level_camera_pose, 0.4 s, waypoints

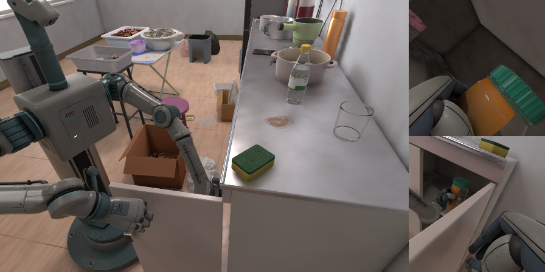R -198 586 402, 7 94 33, 100 -5 -7, 5, tips 15 38 122, 21 58 122, 4 57 123, -13 59 120, -28 60 108. L 197 712 564, 78 -2 -63, -63 2 -78, 81, tips 15 6 122, 21 -94 122, 4 -87 124, -12 -89 120, -28 -102 98. Camera 1317, -2 60 80, 100 3 0
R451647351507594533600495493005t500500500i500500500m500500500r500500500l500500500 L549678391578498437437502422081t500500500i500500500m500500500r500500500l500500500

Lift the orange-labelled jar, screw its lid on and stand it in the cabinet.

Rm500501499 L549678391577498437437502422092t500506499i500493498m500491500r500492500l500494495
